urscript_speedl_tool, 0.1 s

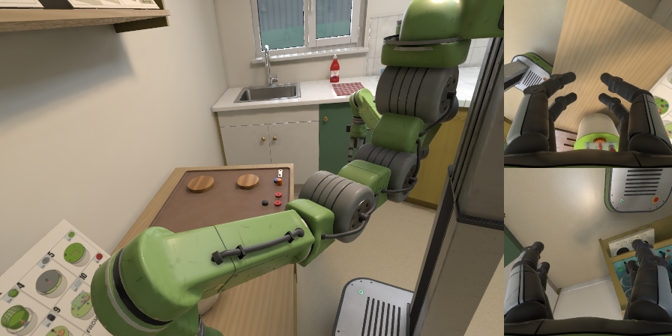R 422 611 1128, 0 100 0, -46 0 -89, 126, tips 18 -74 147, 18 74 147, -18 74 147, -18 -74 147. L -117 448 162, -1 100 0, -97 -1 -23, 36, tips 18 26 147, 18 -26 147, -18 -26 147, -18 26 147. Base. Camera 647, -6 49 87, 99 12 0

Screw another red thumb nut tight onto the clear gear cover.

speedl(in_tool([-0.001, -0.006, 0.003, 0.00, 0.00, 0.00]), a=5) # right
rq_move(0) # right
set_thumb([0.000, 0.000, 0.000]) # right
set_index([0.000, 0.000, 0.000]) # right
set_middle([0.000, 0.000, 0.000]) # right
set_ring([0.000, 0.000, 0.000]) # right
speedl(in_tool([-0.284, -0.009, -0.009, -0.02, 0.01, -0.18]), a=5) # left
rq_move(183) # left
set_thumb([0.000, 0.000, 0.000]) # left
set_index([0.000, 0.000, 0.000]) # left
set_middle([0.000, 0.000, 0.000]) # left
set_ring([0.000, 0.000, 0.000]) # left
set_base([0.000, 0.000, 0.00])
